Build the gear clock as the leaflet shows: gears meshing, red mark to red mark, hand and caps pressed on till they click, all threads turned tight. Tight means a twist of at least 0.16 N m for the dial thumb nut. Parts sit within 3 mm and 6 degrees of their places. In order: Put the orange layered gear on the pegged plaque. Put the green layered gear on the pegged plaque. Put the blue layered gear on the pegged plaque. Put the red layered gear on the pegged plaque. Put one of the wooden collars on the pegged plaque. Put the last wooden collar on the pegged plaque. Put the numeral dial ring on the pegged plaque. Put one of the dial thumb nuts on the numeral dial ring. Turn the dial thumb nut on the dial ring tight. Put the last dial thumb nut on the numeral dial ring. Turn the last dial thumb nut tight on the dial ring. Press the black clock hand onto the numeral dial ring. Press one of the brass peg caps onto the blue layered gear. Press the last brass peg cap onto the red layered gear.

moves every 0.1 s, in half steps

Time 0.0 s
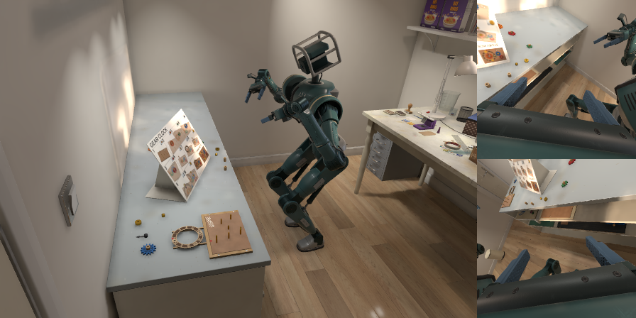C529 R522665743466561429436541566110e579682822 L541646624451554568576489563110e611675571

hold
R498500501
R491498500498500501500
R480494501496502502500e492502498
R466490505494504501500e484504495
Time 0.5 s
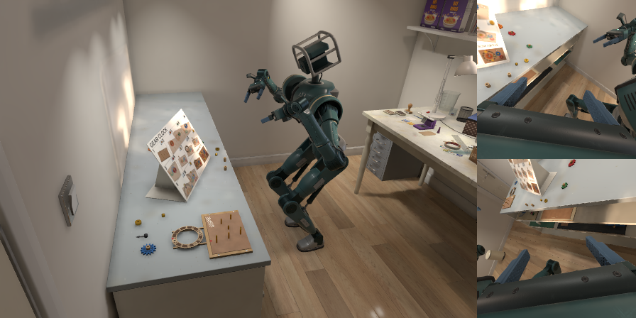C529 R520664743465560428436541565110e578682822 L541646624451554568576488563110e611675571

R454488507492504502500e478504493
R441488509491506505500e474502494
R429488511491508505500e468502492
R419488514491510505500e465500489
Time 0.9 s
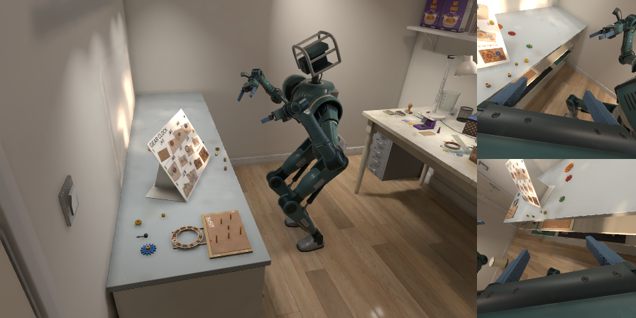C529 R507661745461554426438544565110e572683820 L541646624451554568576489563110e611675571

R409490517491510505500e462498489
R401494519492512506500e459496488
R393498521495514507500e457494487
R388504524498516505500
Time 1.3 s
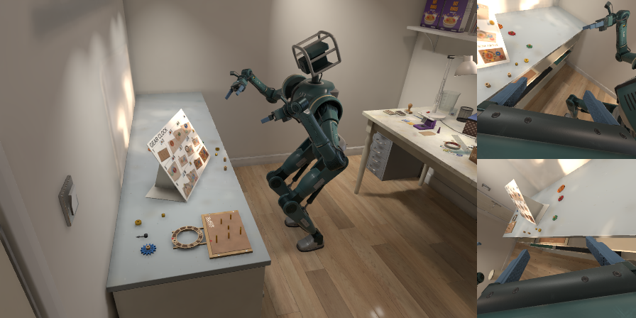C529 R486660749452548427442545568110e562681817 L541646624451554568576489563110e611675571

R385508527501516506500
R386512534506518506500e454478486
R389516539508520507500e458472489
R392516544514520509500e460470489
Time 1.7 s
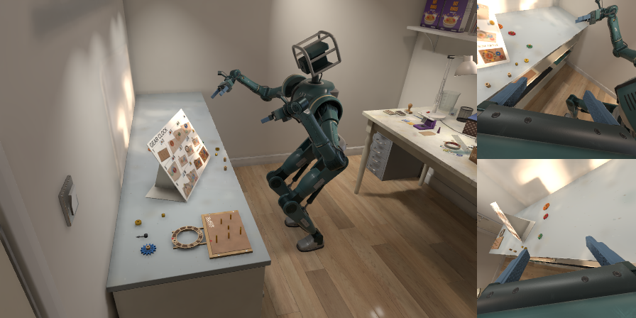C529 R461662756442549435449541576110e552676814 L541646624451554568576489563110e611675571

R397516553516520509500e460466489
R405514560518522508500e466464491
R413512567520522508500e470464491
R424508570522520507500e473462492
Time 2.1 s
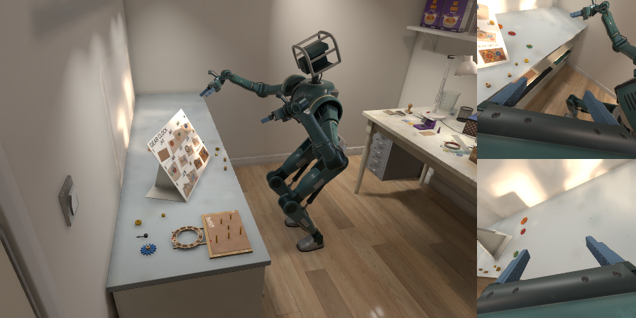C529 R439666768430553452460527587110e543668812 L541646624451554568576489563110e611675571

R434504572522520507500e478464493
R444500573523518508500e482466496
R455498572522516507500e487468498
R465494566519516506500e489476497
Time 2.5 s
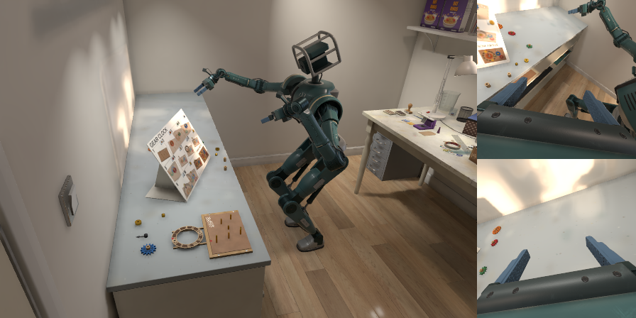C529 R426666784423556470471511595110e539661810 L541646624451554568576489563110e611675571

R474492557514514506500e490478498
R481494544511510503500e496480500
R486494533508506502500
R493498517505504502500
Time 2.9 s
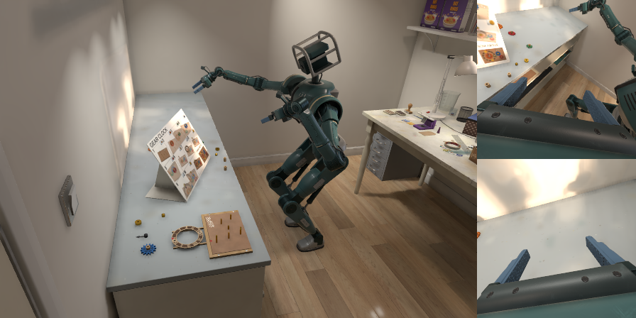C529 R422665794419556481478501598110e537657810 L541646624451554568576489563110e611675571

R498500505
hold
hold
R500494500e500492500 L500496500e500496500
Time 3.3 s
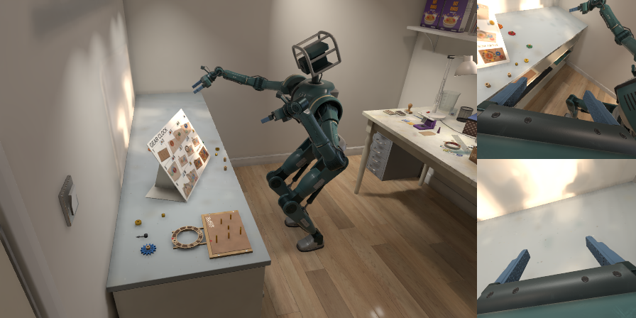C529 R421665794419556482479500598110e537657810 L541646624451554568576488563110e611675570

R500482500e500480500 L500482500e500482500
R500466500e499466498 L500466500e500466500
R500458500e499458498 L500458500e500458500
R500460500e500458500 L500460500e500460500
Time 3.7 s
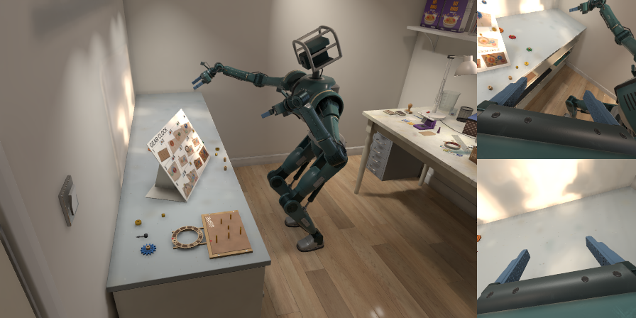C529 R421657795419556482479500598110e537650810 L541638624451554568576489563110e611669570

R500470500e500466500 L500470500e501470502
R500484500 L500484500
hold
R500502500
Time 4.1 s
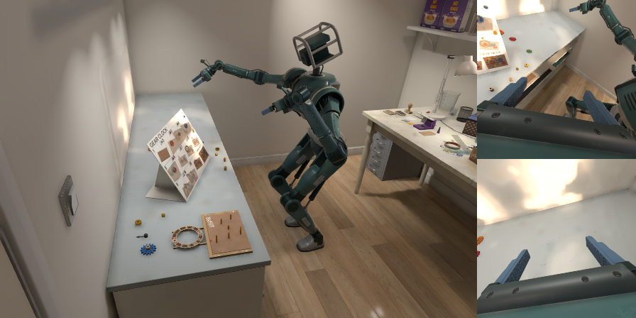C529 R421654795419556482479500598110e537646810 L541635624451554568576488563110e611665571

hold
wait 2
B501501500
B502503500
B503506500
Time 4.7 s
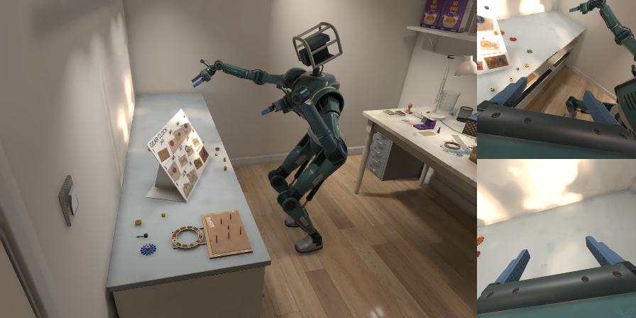C529 R421654794419556482479500598110e537646809 L540635623451554568576489563110e611664570

B504509500
B505512500
B506514501
B507516501
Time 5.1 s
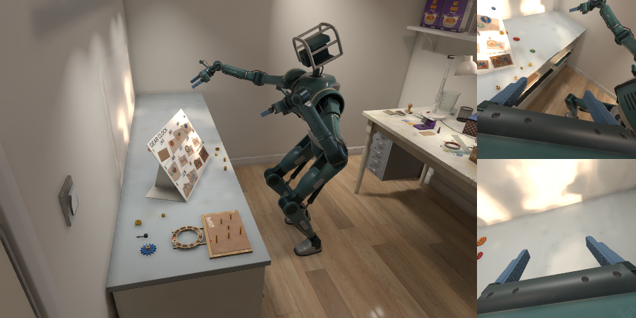C529 R420654787419556482479500598110e536646804 L539635617451554568576489564110e610664565

B508519500
B509521500
B511523501
B512525501
